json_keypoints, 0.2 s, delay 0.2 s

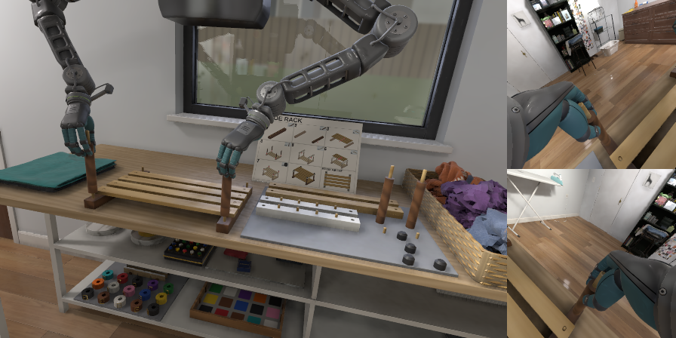R 275 -265 179, -6 21 -98, 96 29 0, 18, tips 15 29 124, 21 62 125, 3 62 125, -12 57 122. L 274 153 180, -4 -21 -98, -95 30 -2, 19, tips 15 -29 124, 21 -62 125, 4 -63 125, -12 -57 122. Base. Camera 987 362 426, -93 -18 -31, -22 97 8
{"right": {"points": [282.5, -290.3, 296.0, 257.0, -270.6, 178.8, 293.8, -259.4, 179.0], "thumb": [14.7, 28.7, 124.4], "index": [21.3, 62.2, 125.2], "middle": [3.3, 62.2, 124.8], "ring": [-12.3, 56.9, 121.8]}, "left": {"points": [278.9, 178.1, 297.2, 255.1, 158.5, 179.6, 292.1, 146.7, 180.5], "thumb": [15.2, -28.6, 124.4], "index": [21.0, -62.5, 125.5], "middle": [4.1, -62.5, 125.2], "ring": [-12.2, -57.0, 121.7]}, "base": [0.0, 0.0, 0.000]}

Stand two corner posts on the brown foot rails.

{"right": {"points": [282.5, -290.5, 286.0, 264.1, -268.7, 168.9, 286.5, -261.9, 169.0], "thumb": [15.0, 42.7, 120.5], "index": [20.3, 55.0, 122.7], "middle": [3.9, 54.8, 121.6], "ring": [-12.3, 57.7, 121.8]}, "left": {"points": [278.6, 178.0, 286.4, 261.8, 156.0, 169.0, 284.6, 148.7, 169.5], "thumb": [16.7, -41.9, 121.1], "index": [20.8, -54.4, 122.8], "middle": [3.9, -58.5, 123.6], "ring": [-12.2, -57.8, 121.7]}, "base": [0.0, 0.1, 0.000]}
